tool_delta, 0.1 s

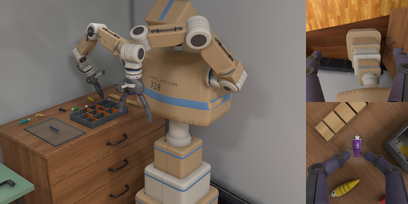R -314 812 2103, 43 90 4, 8 0 -100, 24, tips 0 -20 146, 0 20 147. L -71 562 1253, 0 100 0, -77 0 64, 126, tips 0 75 146, 0 -74 147. Base. Camera 856, 0 38 93, 100 0 0

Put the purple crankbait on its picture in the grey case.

R491500518499499501490t500507498i500491497 L500501500 B500500500
